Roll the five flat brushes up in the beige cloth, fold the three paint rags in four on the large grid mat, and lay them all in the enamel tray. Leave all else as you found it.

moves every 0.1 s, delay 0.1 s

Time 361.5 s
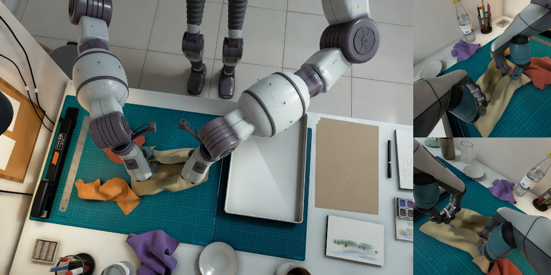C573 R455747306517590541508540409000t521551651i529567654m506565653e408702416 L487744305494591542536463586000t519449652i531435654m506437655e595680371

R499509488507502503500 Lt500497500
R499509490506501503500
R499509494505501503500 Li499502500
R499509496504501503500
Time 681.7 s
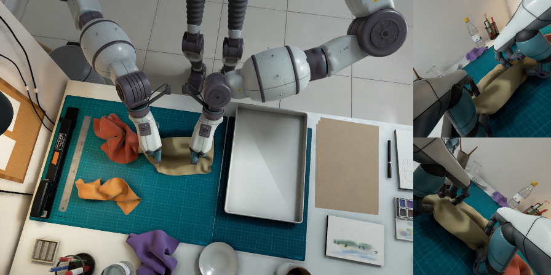C573 R456758320500600498515498401021t524529634i525587636m509555582e390707445 L493757319499600498525502597029t525476635i524408636m508445581e610673374

R500494499 L500495500
R500495499 L500495500
R500495500 L500495500
hold
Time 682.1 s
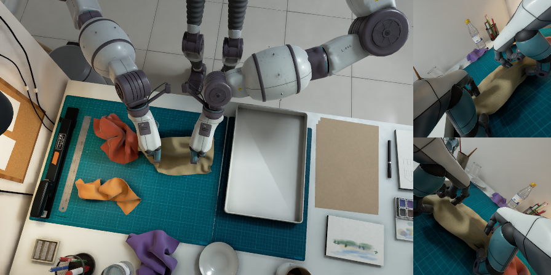C573 R456756320500600498515498401021t524529634i525587636m509555582e390706444 L493754319499600498525502597029t525476635i524408636m508445581e610673373

hold
R500500500
hold
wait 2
R500496500 L500496501
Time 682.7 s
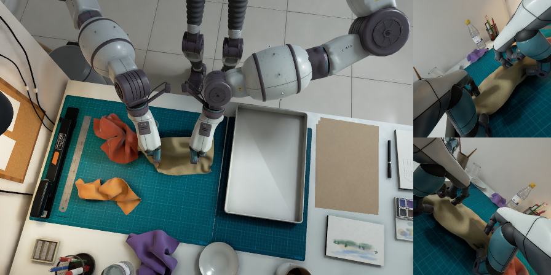C573 R456755320500600498515498401021t524530634i525587636m509555582e390706444 L493754319499600498525502597029t525476635i524408636m508445581e610672373

R500492501 L500492501
R500489501 L500489500i500502500m500500501
R500490501 L500490500t499498499e501493496
R500491500i501495499 L499490501
